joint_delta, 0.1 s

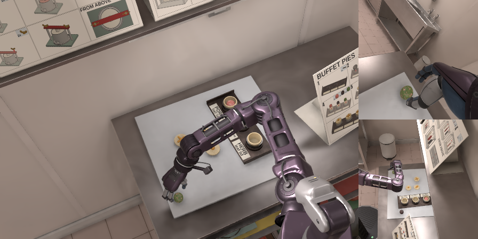R joints 55 79 -70 113 90 -44 -21, 427 -259 72, 0 0 -100, 66 76 0, 47, tips 13 9 105, 20 70 105, 5 69 106, -8 34 56, -18 33 50. Torso joints 685. Base. Camera 239 305 1374, 14 -55 -83, -99 -12 -9

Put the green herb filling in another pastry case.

R485493493490492518493501t500500500i500500501m500500500r500500500l500500500 B500500500
